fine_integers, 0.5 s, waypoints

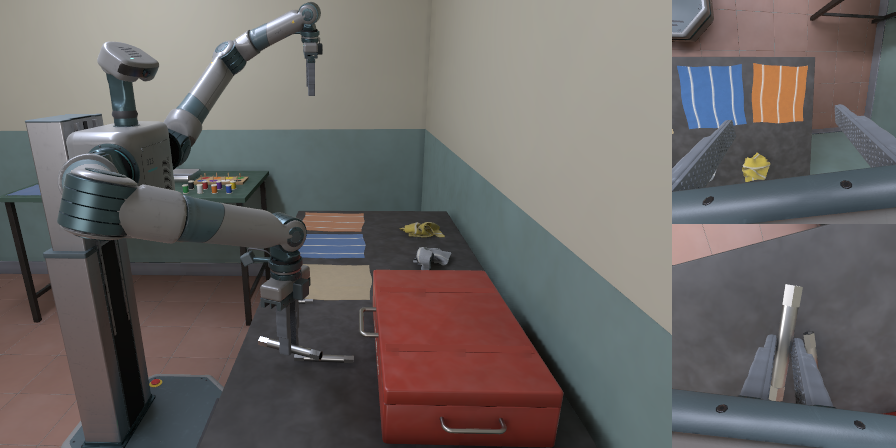R 546 -414 64, 0 -1 -100, 37 93 -1, 21. L 519 545 569, -3 21 -98, -14 97 21, 128. Base. Camera 685 -1274 625, -4 95 -31, 100 4 -1
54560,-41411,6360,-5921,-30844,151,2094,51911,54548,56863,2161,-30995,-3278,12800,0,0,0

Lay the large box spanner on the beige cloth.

55345,-20419,6436,-13949,-28101,100,30,51852,54654,56845,2163,-30994,-3263,12800,-6,6,-3
